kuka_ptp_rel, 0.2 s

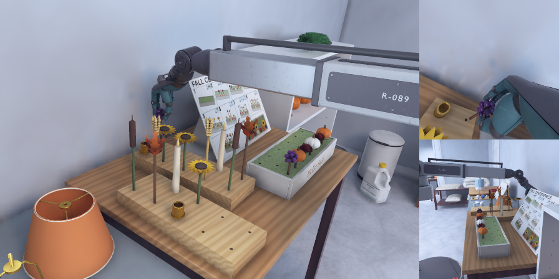R joints 29 85 274 -6 -48 11, 803 -422 159, 1 0 -100, 79 -61 1, 31, tips 15 23 122, 24 69 124, 6 68 123, -8 30 74, -18 32 67. Torso joints 689. Base. Camera 476 598 579, 14 -89 -42, -98 -19 9

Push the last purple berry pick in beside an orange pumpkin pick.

PTP_REL {A1 0.05, A2 2.98, A3 -2.7, A4 0.32, A5 -2.96, A6 -0.50}
GRIP(15.7)
